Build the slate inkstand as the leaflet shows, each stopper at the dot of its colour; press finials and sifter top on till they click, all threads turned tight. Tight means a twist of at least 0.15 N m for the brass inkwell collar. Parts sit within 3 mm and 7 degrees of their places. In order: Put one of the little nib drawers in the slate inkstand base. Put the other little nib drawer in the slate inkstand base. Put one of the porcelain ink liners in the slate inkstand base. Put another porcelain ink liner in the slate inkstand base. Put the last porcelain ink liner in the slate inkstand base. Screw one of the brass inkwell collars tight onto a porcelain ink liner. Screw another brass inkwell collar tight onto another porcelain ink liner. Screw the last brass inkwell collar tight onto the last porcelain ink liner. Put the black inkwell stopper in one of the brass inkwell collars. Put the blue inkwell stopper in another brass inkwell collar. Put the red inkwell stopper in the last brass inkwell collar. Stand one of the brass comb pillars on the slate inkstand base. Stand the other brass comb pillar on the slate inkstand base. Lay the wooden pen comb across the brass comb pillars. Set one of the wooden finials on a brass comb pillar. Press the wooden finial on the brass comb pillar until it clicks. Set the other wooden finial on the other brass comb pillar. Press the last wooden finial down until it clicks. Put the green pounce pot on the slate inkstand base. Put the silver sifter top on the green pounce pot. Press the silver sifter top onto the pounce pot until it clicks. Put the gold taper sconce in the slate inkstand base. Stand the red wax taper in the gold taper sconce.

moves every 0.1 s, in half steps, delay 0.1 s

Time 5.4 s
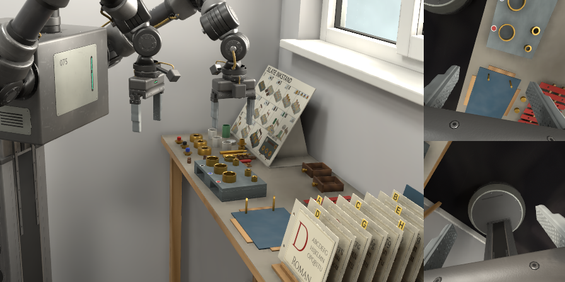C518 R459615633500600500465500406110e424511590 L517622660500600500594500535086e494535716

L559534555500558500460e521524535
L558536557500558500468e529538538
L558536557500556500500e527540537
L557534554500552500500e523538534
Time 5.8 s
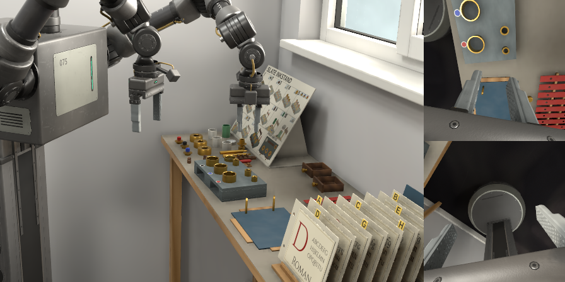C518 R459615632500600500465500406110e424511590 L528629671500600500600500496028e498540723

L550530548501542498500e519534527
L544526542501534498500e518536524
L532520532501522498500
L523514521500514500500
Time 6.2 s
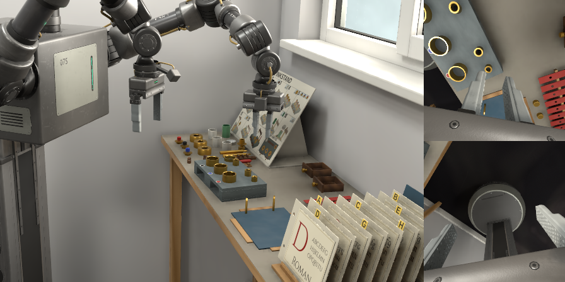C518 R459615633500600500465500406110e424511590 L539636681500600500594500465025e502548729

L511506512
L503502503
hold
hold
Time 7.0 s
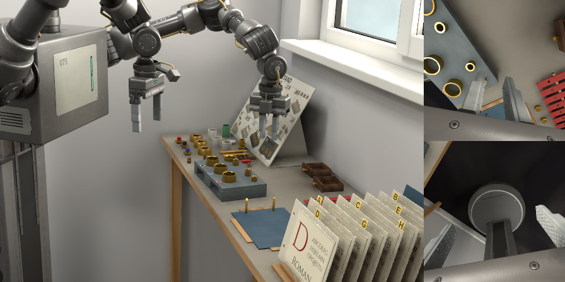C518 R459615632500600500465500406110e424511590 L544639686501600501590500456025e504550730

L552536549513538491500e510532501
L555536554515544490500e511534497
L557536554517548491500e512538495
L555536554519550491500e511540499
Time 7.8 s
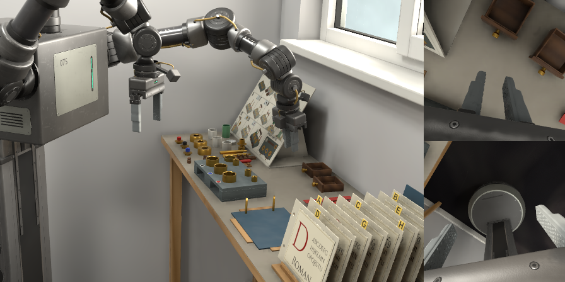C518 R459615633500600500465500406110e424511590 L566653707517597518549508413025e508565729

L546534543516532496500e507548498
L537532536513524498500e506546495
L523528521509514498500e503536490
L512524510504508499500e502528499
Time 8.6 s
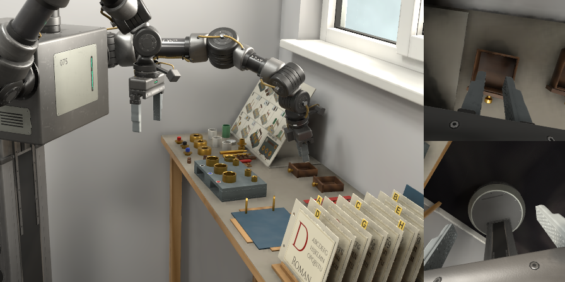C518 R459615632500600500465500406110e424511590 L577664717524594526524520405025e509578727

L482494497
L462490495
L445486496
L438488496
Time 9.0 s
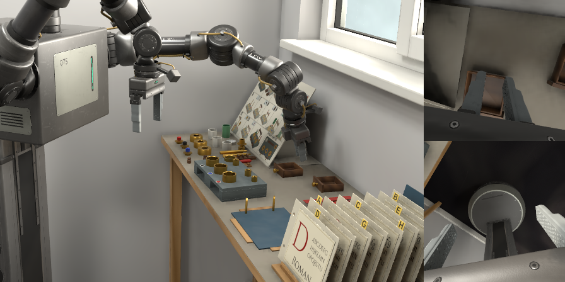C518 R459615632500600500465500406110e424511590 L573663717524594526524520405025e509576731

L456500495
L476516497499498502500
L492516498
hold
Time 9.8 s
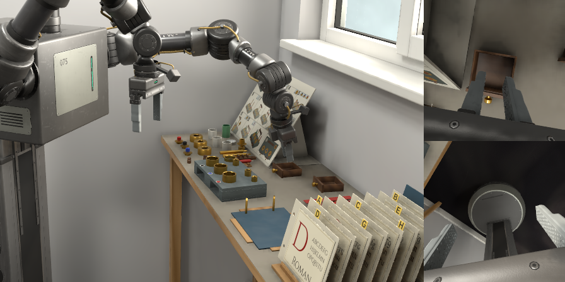C518 R459615633500600500465500406110e424511590 L564664716524594525524520405025e509573738

L488498499500498506500
L476494497498494514500
L464490496497490524500
L457488496497488530500
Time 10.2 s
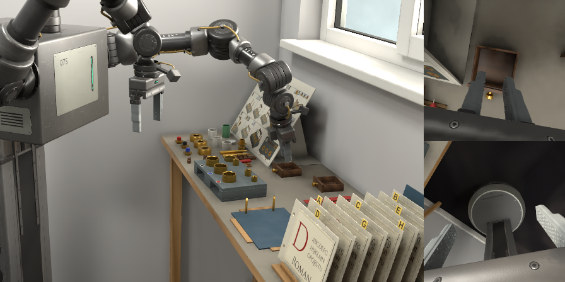C518 R459615633500600500465500406110e424511590 L562664716519595525525520405025e509573737

L456492495497488532500e498492466
L461498497498490527500e498492466
L475506499499492518500
L488514499
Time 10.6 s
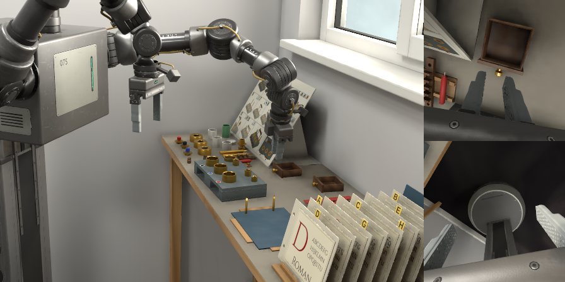C518 R459615632500600500465500406110e424511590 L553662715497597524528524407025e509572731

hold
hold
L500500500
hold
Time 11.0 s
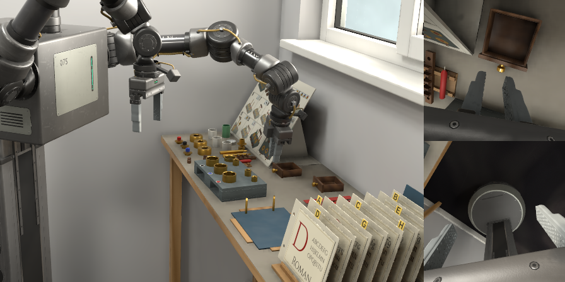C518 R459615633500600500465500406110e424511590 L552664715493597523529524407025e509574730

L500502500
L500512500
L501524502
L502534501
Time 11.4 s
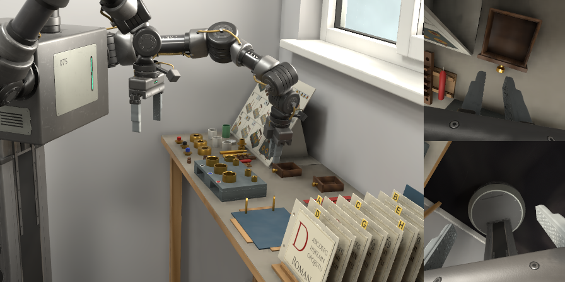C518 R459615633500600500465500406110e424511590 L552666715493597523529524407025e509574729

L502540501
L500540500
L500532500
L500522500
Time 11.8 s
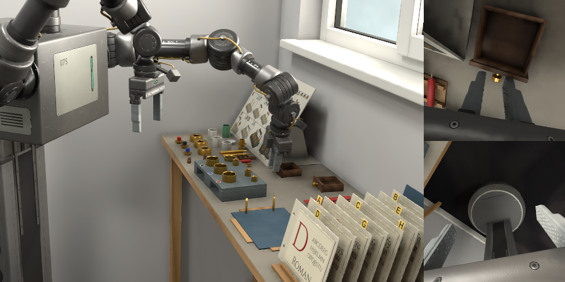C518 R459615632500600500465500406110e424511590 L552673715493597524529525407025e510580728

L500512500
hold
hold
L500500500499500502482
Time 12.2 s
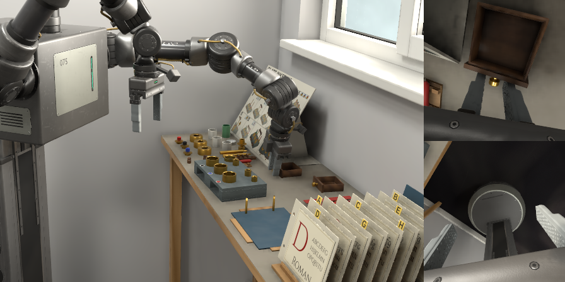C518 R459615633500600500465500406110e424511590 L552676715493597523529524407025e510582728

hold
hold
hold
hold
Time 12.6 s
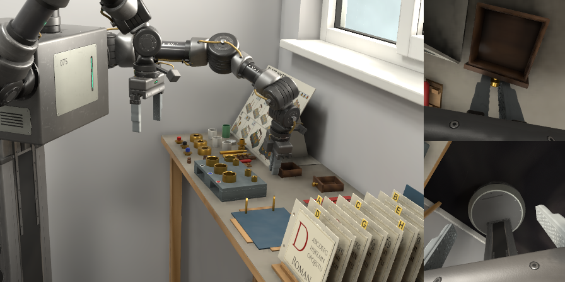C518 R459615632500600500465500406110e424511590 L552676715492597523529524407012e510583727

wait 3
R494502486500508500500 L499482496
R490504472500520500500 L496460486
R483506458500536500500 L484438470
R480508448500546500500 L464426454e493428494
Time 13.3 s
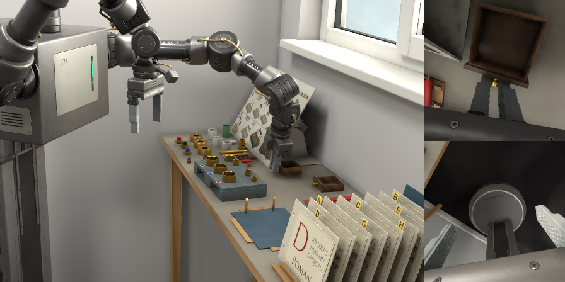C518 R458616630500600500459500409110e423511587 L552672714492597523529524407012e509580727

R478508448500548500500 L437424444500502500500e490416505
R481508453500544500500 L413430443e486416511
R484506462500532500500 L395442446500502500500e485424510
R489504474500520500500 L385454451499502502500e484434506
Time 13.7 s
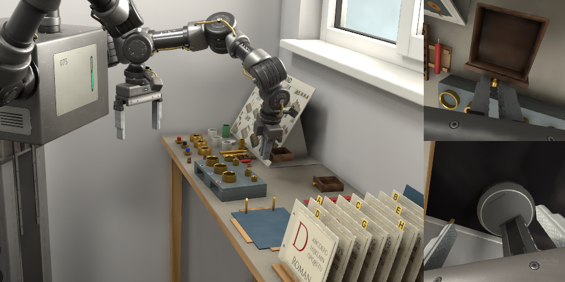C518 R455617620500600501432500426110e420512578 L541658703494597523528524407012e508565728

R494502486 L380466454499504502500e485448500
R497500495 L377474457e484452491
L373482463499504502500e486464483
L370490466e490480478
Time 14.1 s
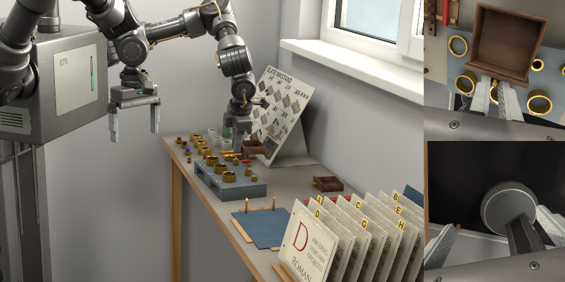C518 R453618616500600501426500433110e418512575 L517650694494597524526524406012e504553728

L371502470499502502500e494496471
L370512474499502502500
L372528481499504502500
L379542491
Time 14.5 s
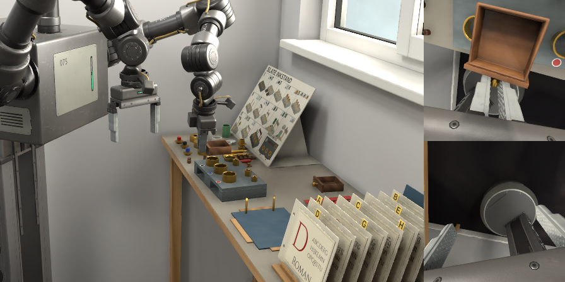C518 R453618616500600501426500433110e418512575 L491650688495597524524524406012e503550723

L400562506499502502500
L429576521499502502500
L466578530e511566483
L492570533
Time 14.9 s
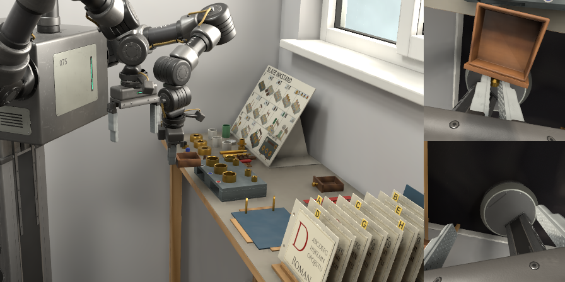C518 R453618616500600501426500433110e418512575 L470661688495597524522524405012e504561713

L505554524
L510538515
L508518507
hold
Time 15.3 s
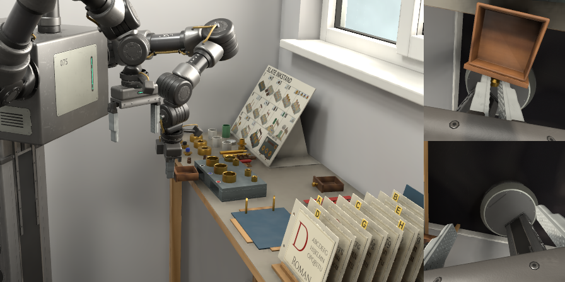C518 R453618616500600501426500433110e418513575 L470673693494597523521524405012e506571714

hold
hold
L506500502500502500500
L510500503
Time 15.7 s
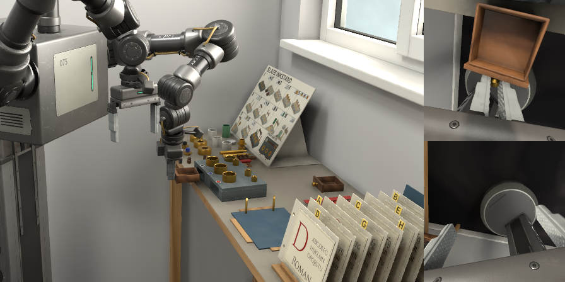C518 R453618616500600501426500433110e418513575 L471674694495597523521524405012e507571715

L513500504
L513498506
L508498509
L502500509
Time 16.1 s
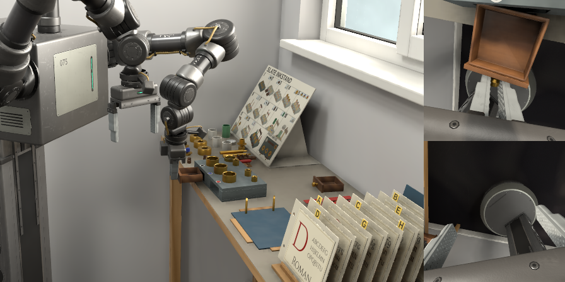C518 R453618616500600501426500433110e418513575 L473674695495597523521524405012e507571717

L505500504500494500500
L511500497500490500500
hold
hold
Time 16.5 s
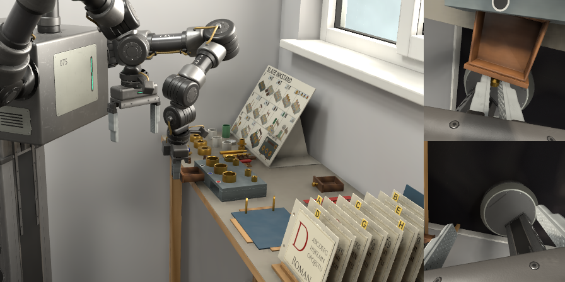C518 R453618616500600501426500433110e418513575 L475674695494597523525524406012e508571719

L500498500
hold
hold
hold
L511500497500492500500
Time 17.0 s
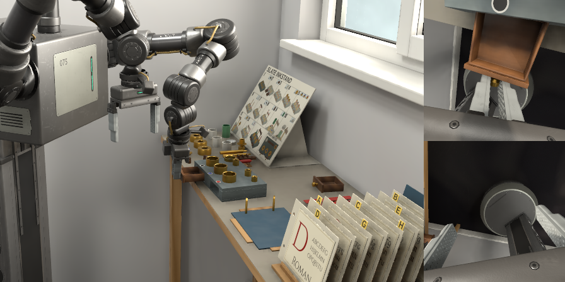C518 R453618616500600501426500433110e418513575 L475674695494597523525524406012e508571719

L520500496500486500500
L528500498500486500500
L530500503500492500500
L535500510
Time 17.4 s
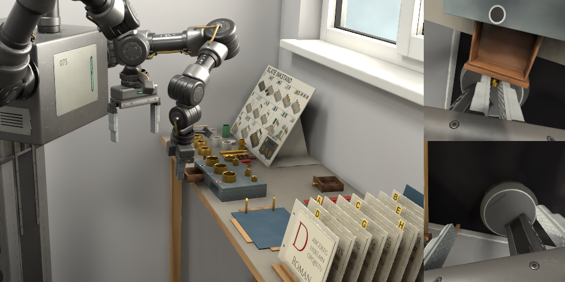C518 R453618616500600501426500433110e418513575 L478674695492597523531524408012e508571722

L536500513
L534500512
L532500512
L526502510
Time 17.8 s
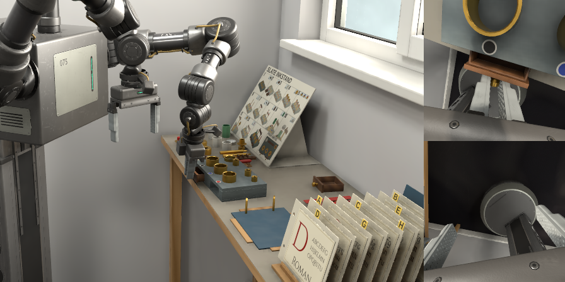C518 R453618616500600501426500433110e418513575 L485674697491597523533524409012e509570727

L519500508
L510500503
hold
hold
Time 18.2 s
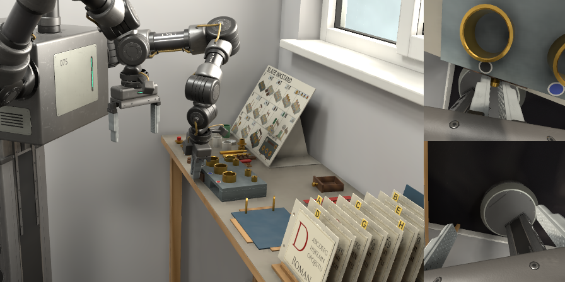C518 R453618616500600501426500433110e418513575 L489674698491597523532524409012e509570729

hold
L500500500500500500515
hold
hold
hold
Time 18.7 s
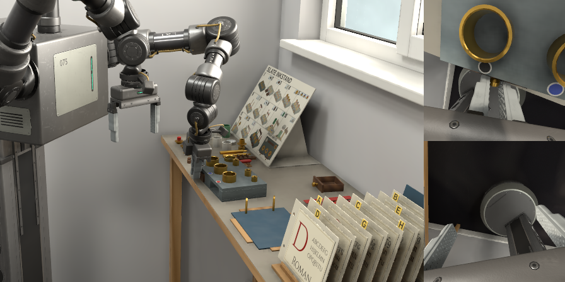C518 R453618616500600501426500433110e418513575 L489674698491597523532524409021e509570729

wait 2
L500498500
L496484499
L492466498e494468498
L489448495
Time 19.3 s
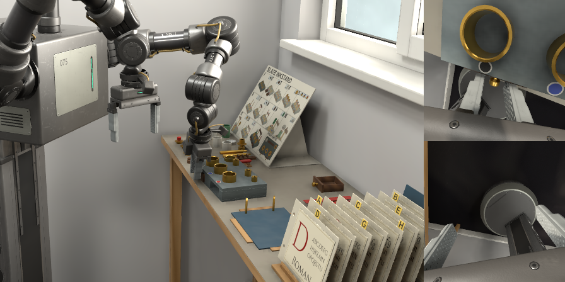C518 R453618616500600501426500433110e418513575 L489673698491597523532524409027e509569730

L493436494501500498500
L520432489497502495500
L550434486495504494540
L586448486496506493540
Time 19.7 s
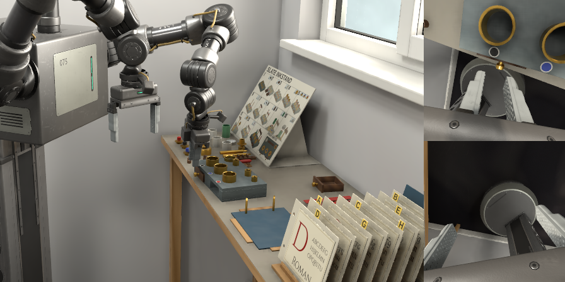C518 R453618616500600501426500433110e418512575 L489661697493597522532523408027e507559730

L611464485495506490540e491472508
L626480483494506486540e495484503
L630490484492508485540e499496498
L632500485492510483528e502508492
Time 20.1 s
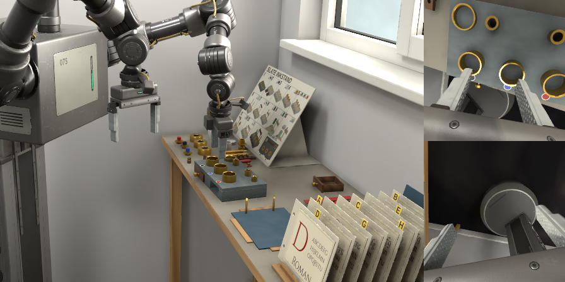C518 R453618616500600501426500433110e418512575 L510653694501598518530517406067e505553733

L634504485492510483500e504514487
L631510487493508481500e507526483
L631514487493508481500e511542484
L631518487495508482500e511550476
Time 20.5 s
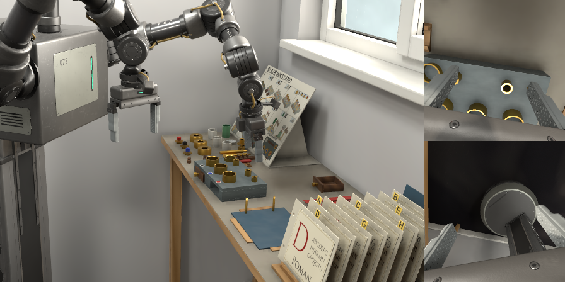C518 R453618616500600500426500433110e418512575 L537653691512598513525509404095e505556731

L631522487494508484500e512560468
L629524488494508484500e509564457
L620528488496508486500e504576445
L603528489497506489500e500584435
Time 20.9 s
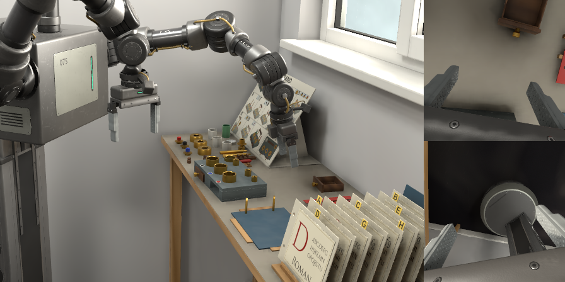C518 R453618616500600500426500433110e418512575 L564657688523597508521503402095e508567724

L579530492498502491500
L549532496498502493500
L526528495
L511518499
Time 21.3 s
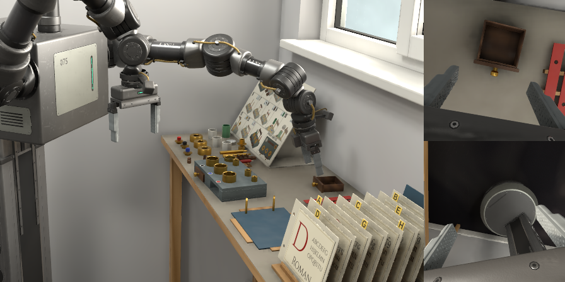C518 R453618616500600501426500433110e418512575 L580663687528596505518500402095e506582710

hold
hold
hold
hold
L500512500500498500500
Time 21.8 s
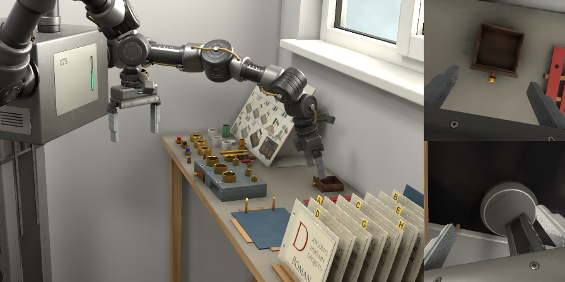C518 R453618616500600501426500433110e418512575 L582665687529595505518500402095e506585708

L502526501
L502538499
L502540499
L501540498
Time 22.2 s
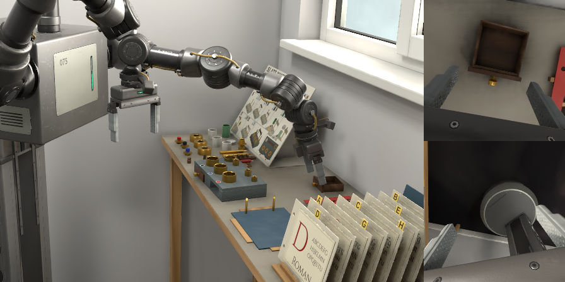C518 R453618616500600501426500433110e418512575 L582670687529596505519500402095e505590705

L500532500
L501522498
L500514500
hold
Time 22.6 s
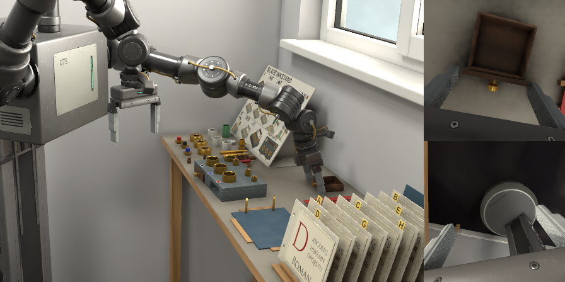C518 R453618616500600501426500433110e418512575 L582676686529596505519500402095e503596702

hold
hold
L500500500500498500474
hold
hold
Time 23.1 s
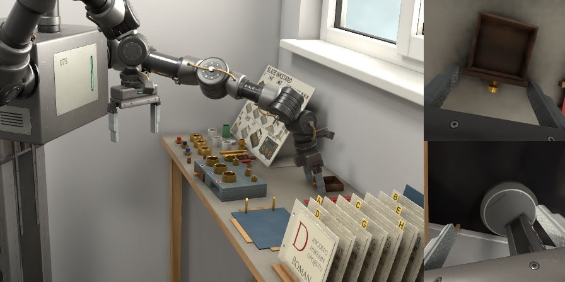C518 R453618616500600501426500433110e418512575 L582677687529596505519500402093e503597702

hold
hold
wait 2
L500500500500500500490
hold
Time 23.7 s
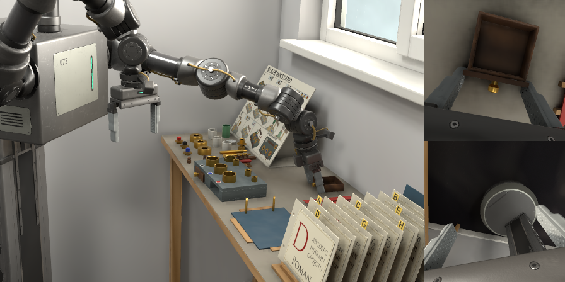C518 R453618616500600501426500433110e418512575 L582677687529596505519500402077e502598702

hold
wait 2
L498482499
L496462501
L485436500
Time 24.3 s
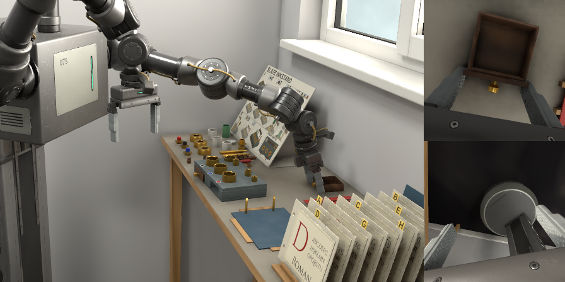C518 R453618616500600501426500433110e418512575 L582676686529596505519500402077e503597702

L468420495
L443412487
L420416483
L403428475e505424568
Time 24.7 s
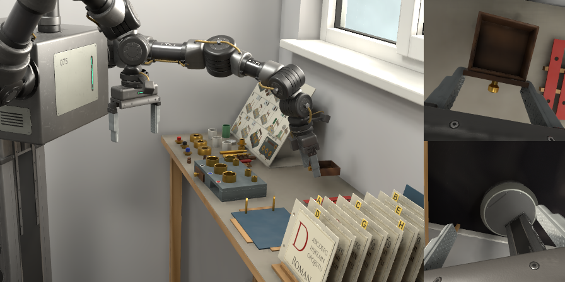C518 R453618616500600501426500433110e418512575 L576661685530595506519500402077e508580716

L391442474e495420544
L385460474e489424524
L378470474501498502500e485428508
L378480474e485442495
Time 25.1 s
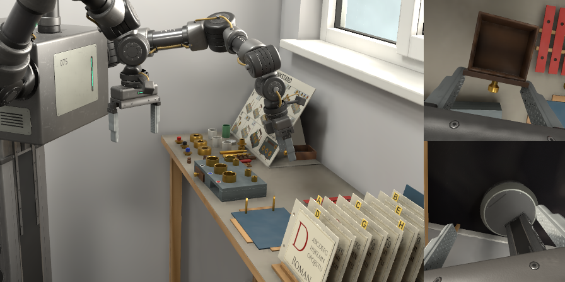C518 R453618616500600501426500433110e418513575 L555649680530595505519499402077e507564727

L376486474e482444484
L376494474e483458474
L376500474501498502500e484466464
L376508474e479468450
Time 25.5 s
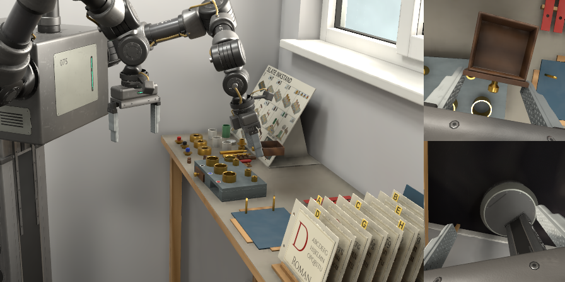C518 R453618616500600501426500433110e418512575 L531645674530595505519499402077e504553724

L376514474e476472439
L378524476501498502500e479490431
L378532476e479504423
L383544478
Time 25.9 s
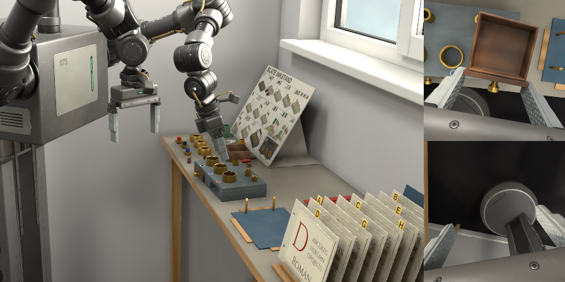C518 R453618616500600501426500433110e418512575 L506647668530595506520499402077e500548713

L394556479499498502500e475530409
L417570486e477544416
L442580493
L473580500
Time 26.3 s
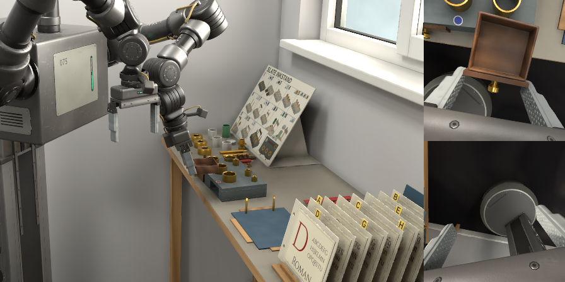C518 R453618616500600501426500433110e418512575 L485658664529595506521499402077e495554695

L499570504500500500500
L512554508
L513534506
L508516502
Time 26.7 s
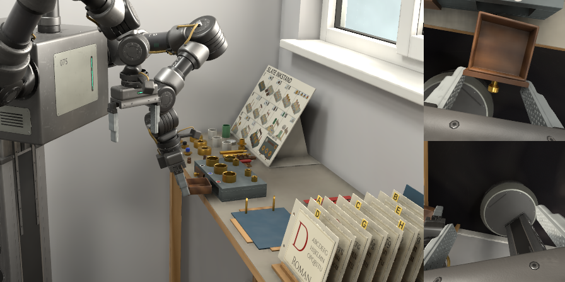C518 R453618616500600501426500433110e418512575 L482673664529596506522500402077e496567690

hold
hold
hold
L507498504
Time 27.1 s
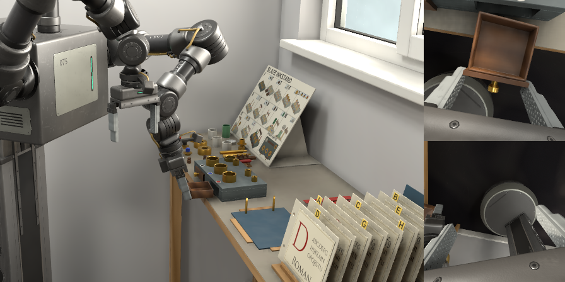C518 R453618616500600501426500433110e418512575 L483675665529596506521500402077e497569691

L512498508
L514498508
L510500507
L506500508
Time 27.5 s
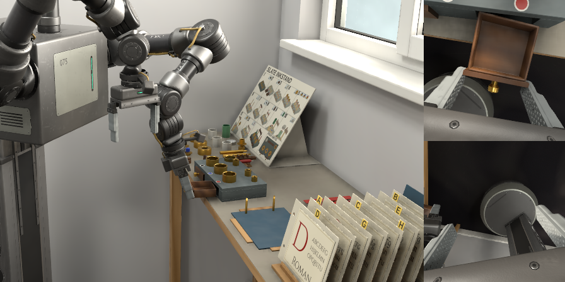C518 R453618616500600501426500433110e418512575 L486675666529596506521500402077e498568693

L502500507502498501500
L505500504502494501500
L511498499500490500500
L510498501501490498500
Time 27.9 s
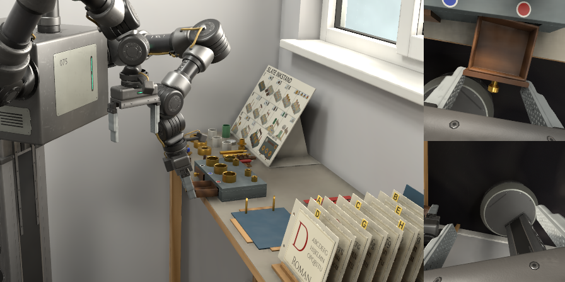C518 R453618616500600501426500433110e418512575 L487675667528596507523500403077e499568694

hold
L501500502500498500500
hold
hold
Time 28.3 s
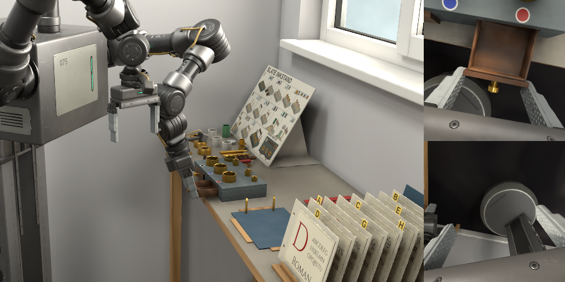C518 R453618616500600501426500433110e418512575 L488675666529596508526500404077e499568694

L510500501500492500500
L520500497500486500500
L527500502500486500500
L532500505500492500500e506496514
